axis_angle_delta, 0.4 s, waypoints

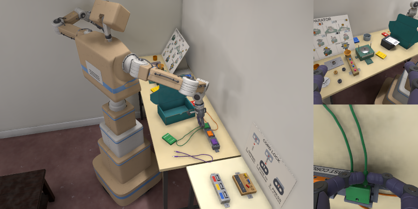R 303 -538 27, -3 -22 -97, 50 84 -21, 2, tips 0 -9 130, 0 9 131. L 285 420 395, 47 -75 -46, -82 -57 8, 126, tips 0 75 146, 0 -74 147. Base. Camera -646 -1243 1159, 49 60 -63, 76 -65 -3

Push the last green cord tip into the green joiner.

right position: 0.5 -0.2 0.1; rotation: 0.93 0.13 -0.35 0.1; gripper: 0.0; thumb: 0.0 1.2 -0.8; index: 0.0 -1.9 -1.4
left position: 0.0 0.1 0.0; rotation: 0.48 -0.88 0.02 0.1
base: 0.0 0.0 0.0
